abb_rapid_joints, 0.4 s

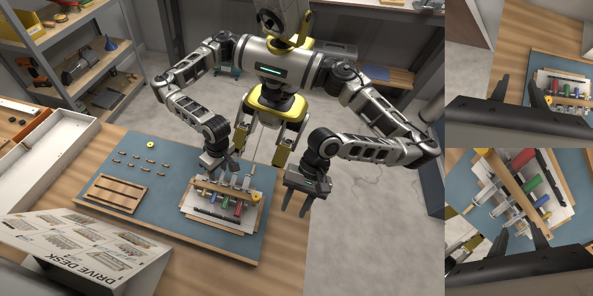R joints 85 15 -79 86 -96 99 -7, 456 -16 117, 0 0 -100, 98 -22 0, 44. L joints 75 58 -64 118 -116 89 65, 483 242 161, 48 1 -88, 15 -99 7, 40. Torso joints 355. Base. Camera 804 201 771, -53 -31 -79, -49 87 -1
T_ROB_R: MoveAbsJ [84.5,14.6,-79.5,86.2,-96.1,98.6,-6.6], vmax, fine, tool0;
T_ROB_R: g_MoveTo 44.3;
T_ROB_L: MoveAbsJ [74.6,58.3,-64.3,118.2,-115.8,89.1,64.5], vmax, fine, tool0;
T_ROB_L: g_MoveTo 39.8;
Set_torso [354.8];
Set_base [0.0,0.0,0.0];

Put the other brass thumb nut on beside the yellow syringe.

T_ROB_R: MoveAbsJ [81.8,32.5,-79.0,98.6,-95.9,97.4,-19.2], vmax, fine, tool0;
T_ROB_L: MoveAbsJ [82.0,42.4,-72.3,107.3,-109.8,104.4,104.3], vmax, fine, tool0;
Set_torso [362.7];
